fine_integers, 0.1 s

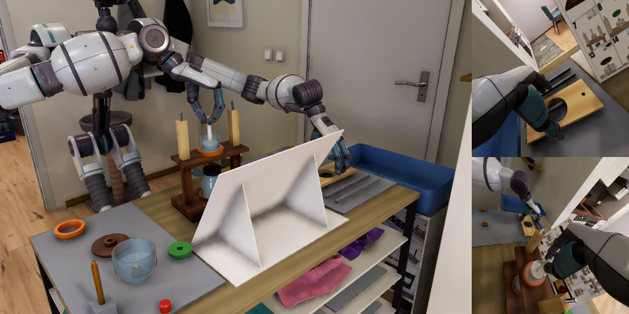R 683 36 286, 3 5 -100, 71 70 6, 3, tips 23 45 153, 30 72 155, 6 65 153. L 825 415 71, 0 0 -100, -100 4 0, 106, tips 21 5 154, 34 -121 155, 9 -121 154. Base. Camera 1548 -568 588, -72 58 -38, 64 77 -3
68309,3551,28554,12057,28957,947,276,2300,4525,15294,3016,7160,15480,571,6522,15273,82512,41546,7055,21751,-22619,-40,10550,2128,501,15356,3370,-12086,15466,912,-12092,15423,0,0,0

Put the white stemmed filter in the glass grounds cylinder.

68310,3553,27925,12057,28958,952,0,2476,5425,15029,2976,6296,15182,571,6503,15262,82507,41545,7083,21753,-22622,-37,10550,2133,493,15359,3365,-12083,15468,907,-12148,15418,-2,2,2
